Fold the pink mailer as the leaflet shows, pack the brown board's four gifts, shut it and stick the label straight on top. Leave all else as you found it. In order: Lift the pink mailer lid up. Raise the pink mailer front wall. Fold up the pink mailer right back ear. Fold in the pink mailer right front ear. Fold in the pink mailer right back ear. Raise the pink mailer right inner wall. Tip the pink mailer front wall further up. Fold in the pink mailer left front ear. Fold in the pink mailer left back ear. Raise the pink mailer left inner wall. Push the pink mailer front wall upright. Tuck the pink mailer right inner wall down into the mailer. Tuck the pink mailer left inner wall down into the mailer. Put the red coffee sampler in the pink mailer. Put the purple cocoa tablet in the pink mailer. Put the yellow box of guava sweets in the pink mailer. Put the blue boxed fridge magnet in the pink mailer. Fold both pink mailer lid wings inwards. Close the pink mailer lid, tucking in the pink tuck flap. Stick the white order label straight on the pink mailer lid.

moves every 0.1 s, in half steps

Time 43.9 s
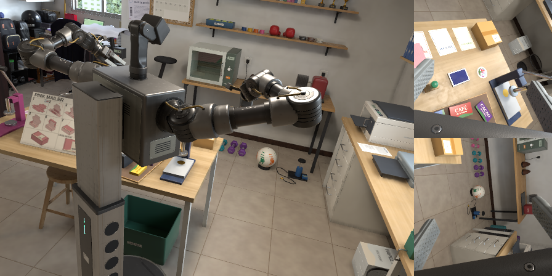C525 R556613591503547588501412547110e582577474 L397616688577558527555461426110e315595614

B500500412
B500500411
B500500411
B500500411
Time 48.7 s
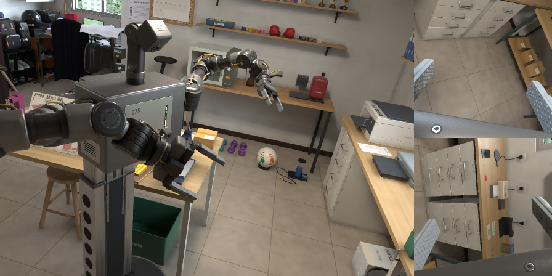C525 R515613417588547508547412505110e402577377 L591616587536557427433462437110e508595659

B500500483
B500500483
B500500484
B500500485
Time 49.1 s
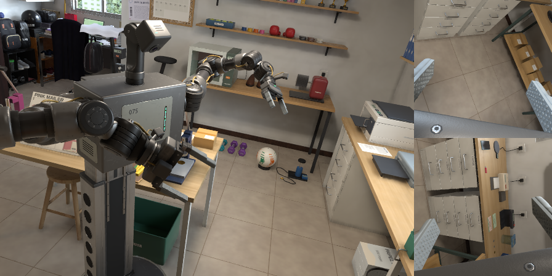C525 R509613414588547504547412502110e395577379 L594616579532557425430462440110e514595655

B500500485
B500500486
B500500488
B500500489
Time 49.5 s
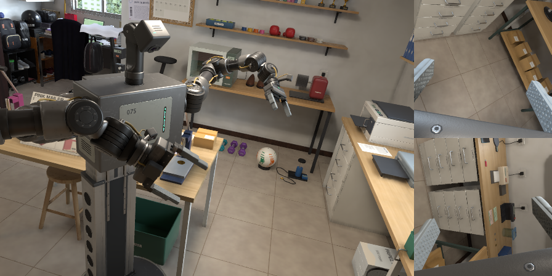C525 R505613411588547501547412500110e389577380 L596616573529558424427462443110e519595652

B500500490
B500500491
B500500493
B500500495
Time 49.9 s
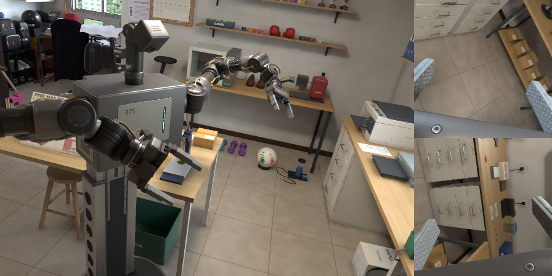C525 R502613409588547498547412499110e385577382 L597616569527557423426462445110e523595650

B500500496
hold
hold
hold
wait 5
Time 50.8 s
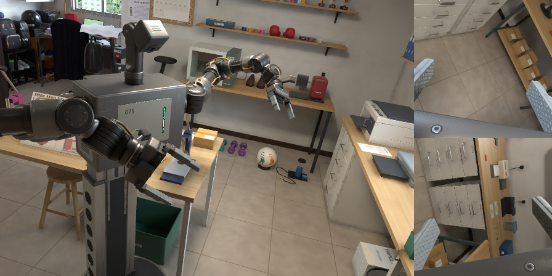C525 R501613409588547498547412499110e384577382 L598616568527557423425462446110e524595649

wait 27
B500500501
B500500506
B500500515
B500500525
